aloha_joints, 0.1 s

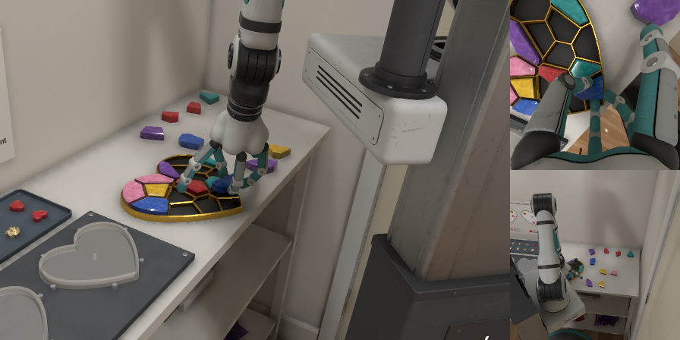R joints -64 41 137 -109 10 -39, 245 285 45, 18 0 -98, -85 -51 -16, 28, tips 0 -19 147, 94 -31 143, 13 18 146, -14 19 148, -93 -30 143. Torso joints 789. Base. Camera -563 519 535, 83 -29 -48, -26 -96 12
[-1.108, 0.720, 2.387, -1.894, 0.166, -0.676, 0.17, 0.000, -0.019, 0.147, 0.094, -0.031, 0.143, 0.013, 0.018, 0.146, -0.014, 0.019, 0.148, -0.093, -0.030, 0.143, 0.789, 0.000, 0.000, 0.000]

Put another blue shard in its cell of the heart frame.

[-1.114, 0.750, 2.376, -1.983, 0.180, -0.605, 0.08, 0.000, -0.013, 0.144, 0.094, -0.031, 0.142, 0.010, 0.014, 0.145, -0.010, 0.013, 0.145, -0.093, -0.030, 0.142, 0.789, 0.000, 0.000, 0.000]
